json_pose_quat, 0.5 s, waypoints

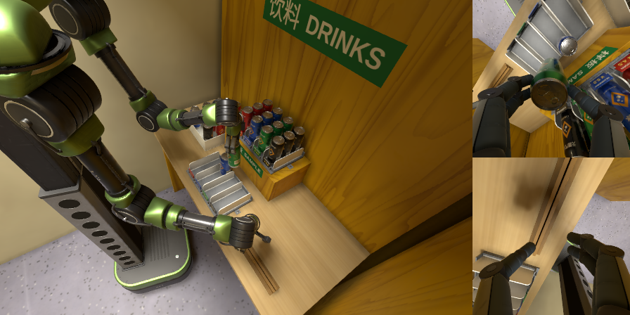R 475 -380 130, 0 0 -100, -71 -70 1, 49, tips 0 -33 145, 12 32 146, -12 33 146. L 519 -44 300, 5 -4 -100, 58 81 0, 49, tips 0 32 145, 12 -34 147, -12 -33 147. Base. Camera 293 -662 1010, 23 60 -77, 96 -29 6
{"right": {"position": [0.475, -0.380, 0.130], "rotation": [0.003, 0.923, -0.384, -0.001], "gripper": 0.049, "thumb": [0.000, -0.033, 0.145], "index": [0.012, 0.032, 0.146], "middle": [-0.012, 0.033, 0.146]}, "left": {"position": [0.519, -0.044, 0.300], "rotation": [0.032, 0.305, 0.952, -0.011], "gripper": 0.049, "thumb": [0.000, 0.032, 0.145], "index": [0.012, -0.034, 0.147], "middle": [-0.012, -0.033, 0.147]}, "base": [0.000, 0.000, 0.000]}

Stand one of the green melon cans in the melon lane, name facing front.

{"right": {"position": [0.474, -0.380, 0.130], "thumb": [0.000, -0.034, 0.145], "index": [0.012, 0.033, 0.146]}, "left": {"position": [0.522, -0.054, 0.199], "rotation": [-0.002, 0.268, 0.963, -0.003], "gripper": 0.034, "thumb": [0.000, 0.012, 0.139], "index": [0.012, -0.017, 0.143], "middle": [-0.012, -0.016, 0.143]}}
